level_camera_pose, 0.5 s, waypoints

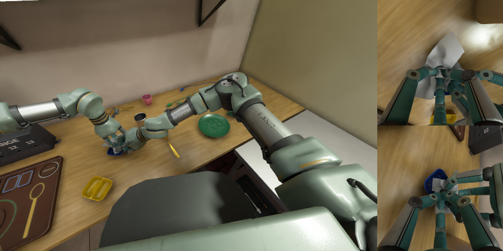R -296 490 310, -78 63 8, -22 -39 89, 0, tips 0 -6 146, 7 4 147, -5 4 147. L -327 502 336, 7 100 -1, 91 -6 41, 3, tips 0 11 146, 9 -4 145, -6 -4 143. Base. Head -9 49. Camera 1325, 0 75 66, 100 0 0
R426622327422563508478461589000t500500500i500500500m500500500 L418625334507600499591494541003t500500500i500500500m500500500 B500500500 E500500

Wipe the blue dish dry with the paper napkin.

R426620328423563508478461590000t500505498i493496496m506496496 L418621333507600499589494545000t500496498i495501498 E499500
